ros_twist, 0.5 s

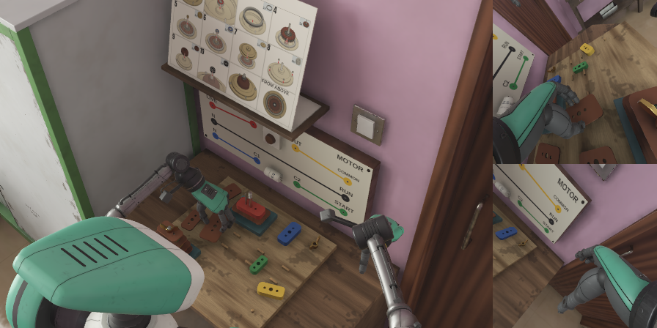R 507 -307 273, 0 0 -100, 100 0 0, 96, tips 15 -12 123, 21 106 124, 4 106 125, -13 107 122, -28 104 102. L 538 148 68, 0 0 -100, -6 100 0, 40, tips 15 -20 124, 24 -74 125, 6 -76 125, -10 -42 56, -22 -41 51. Base. Camera -306 -464 1385, 60 35 -72, 48 -88 -3

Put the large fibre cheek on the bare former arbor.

right_twist: {linear: {x: 0.000, y: 0.000, z: 0.000}, angular: {x: 0.00, y: 0.00, z: 0.00}}
right_gripper: {position: 0.096}
right_thumb: {thumb_x: 0.000, thumb_y: 0.000, thumb_z: 0.000}
right_index: {index_x: 0.000, index_y: 0.000, index_z: 0.000}
right_middle: {middle_x: 0.000, middle_y: 0.000, middle_z: 0.000}
right_ring: {ring_x: 0.000, ring_y: 0.000, ring_z: 0.000}
right_little: {little_x: 0.000, little_y: 0.000, little_z: 0.000}
left_twist: {linear: {x: 0.001, y: 0.001, z: 0.104}, angular: {x: -0.01, y: 0.00, z: 0.67}}
left_gripper: {position: 0.025}
left_thumb: {thumb_x: 0.000, thumb_y: 0.000, thumb_z: 0.000}
left_index: {index_x: 0.000, index_y: 0.000, index_z: 0.000}
left_middle: {middle_x: 0.000, middle_y: 0.000, middle_z: 0.000}
left_ring: {ring_x: 0.001, ring_y: -0.002, ring_z: -0.002}
left_little: {little_x: 0.000, little_y: 0.000, little_z: 0.000}
cmd_vel: {linear: {x: 0.000, y: 0.000}, angular: {z: 0.000}}
